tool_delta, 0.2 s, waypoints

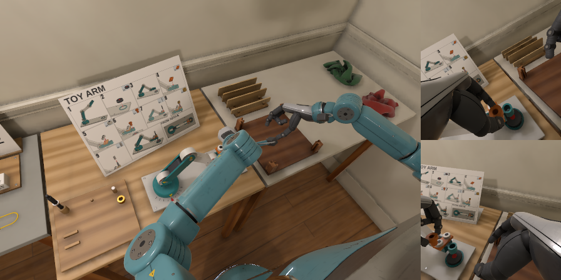R 257 587 484, -51 82 -26, -46 0 89, 29, tips 15 16 124, 15 77 125, 7 44 74. L 118 619 419, 25 96 12, 48 -1 -88, 11, tips 15 -28 124, 15 -63 125, 7 -45 63. Base. Camera 771, 6 81 59, 100 -7 0

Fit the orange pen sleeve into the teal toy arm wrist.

R500500500500500500500t500500500i500500500m500500500 L515469519500500503489t502485496i502513496m500500500 B500500500
